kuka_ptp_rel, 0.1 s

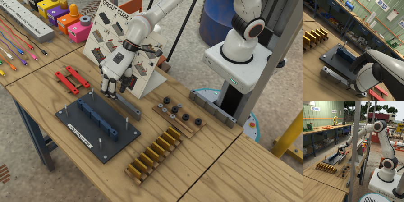R joints 16 23 104 40 25 -70, 708 -103 100, 5 0 -100, 99 16 5, 28, tips 21 42 177, 34 91 178, 9 91 177, -14 57 90, -31 56 81. Torso joints 493. Base. Camera 1143 574 1011, -44 -47 -77, -79 61 7

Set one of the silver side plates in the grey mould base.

PTP_REL {A1 0.19, A2 0.45, A3 0.60, A4 2.26, A5 -0.69, A6 -2.19}
GRIP(28.0)
SET_ring({ring_x 0.1, ring_y -0.1, ring_z 1.7})
